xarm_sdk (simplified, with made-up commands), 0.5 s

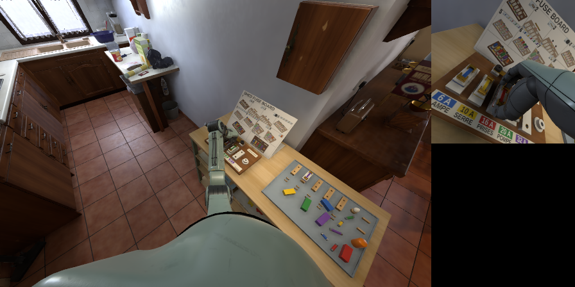R 734 148 878, 1 1 -100, 84 -54 0, 60, tips 19 16 149, 30 94 150, 8 94 149, -13 51 67. Base. Camera 100 24 1614, 62 21 -76, 32 -95 0
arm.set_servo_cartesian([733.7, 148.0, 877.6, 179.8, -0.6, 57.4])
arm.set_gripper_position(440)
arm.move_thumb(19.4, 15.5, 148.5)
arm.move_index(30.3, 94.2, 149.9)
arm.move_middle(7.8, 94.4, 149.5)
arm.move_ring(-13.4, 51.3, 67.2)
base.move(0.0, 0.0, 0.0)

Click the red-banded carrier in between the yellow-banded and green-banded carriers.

arm.set_servo_cartesian([732.8, 147.4, 881.4, 180.2, 0.0, 57.5])
arm.set_gripper_position(459)
arm.move_thumb(19.2, 13.9, 148.5)
arm.move_index(30.5, 96.0, 150.2)
arm.move_middle(7.9, 95.6, 149.6)
arm.move_ring(-13.4, 51.4, 67.1)
base.move(0.1, 0.0, 0.0)
